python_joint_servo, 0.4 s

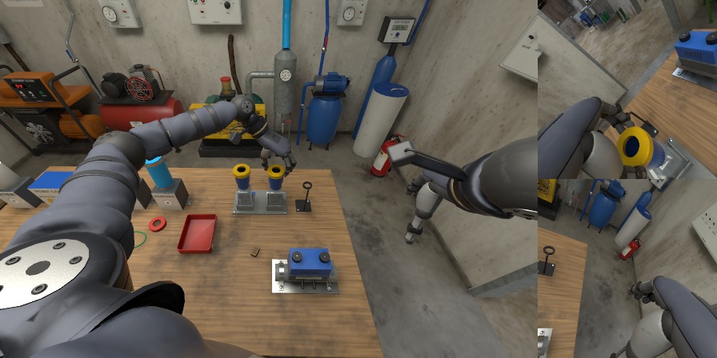R joints 111 40 -93 130 -108 88 -89, 444 -95 347, 0 0 -100, 100 0 0, 96, tips 15 -12 123, 21 106 124, 4 106 125, -13 107 122, -28 104 102. L joints 70 54 -71 83 110 -68 -59, 564 245 203, 2 -3 -100, -18 98 -3, 52, tips 15 -9 124, 24 -76 126, 6 -75 125, -10 -43 56, -22 -42 51. Torso joints 776. Base. Camera 120 38 668, 61 33 -72, 47 -88 0
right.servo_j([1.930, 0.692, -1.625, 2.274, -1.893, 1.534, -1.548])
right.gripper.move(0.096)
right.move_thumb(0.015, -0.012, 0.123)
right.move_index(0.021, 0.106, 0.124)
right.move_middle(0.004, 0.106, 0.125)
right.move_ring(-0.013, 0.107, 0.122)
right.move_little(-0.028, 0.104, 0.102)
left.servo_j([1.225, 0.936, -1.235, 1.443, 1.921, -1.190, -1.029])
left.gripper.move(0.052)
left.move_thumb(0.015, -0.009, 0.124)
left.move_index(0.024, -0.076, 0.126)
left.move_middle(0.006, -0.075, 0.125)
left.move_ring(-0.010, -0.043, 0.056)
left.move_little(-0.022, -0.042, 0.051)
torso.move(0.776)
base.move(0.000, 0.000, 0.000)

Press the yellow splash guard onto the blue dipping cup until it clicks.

left.servo_j([1.219, 0.937, -1.233, 1.441, 1.926, -1.187, -1.037])
left.gripper.move(0.065)
left.move_thumb(0.015, -0.002, 0.124)
left.move_index(0.025, -0.085, 0.126)
left.move_middle(0.006, -0.085, 0.125)
left.move_ring(-0.010, -0.042, 0.058)
left.move_little(-0.022, -0.042, 0.052)
